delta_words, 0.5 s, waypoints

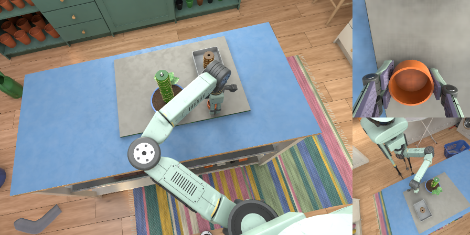R 78 868 417, 0 100 0, -12 0 99, 52. Base. Camera 899, -9 92 38, 99 10 0

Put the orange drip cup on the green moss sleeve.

R left 1 up 38 ccw 2 close 6 B500500500
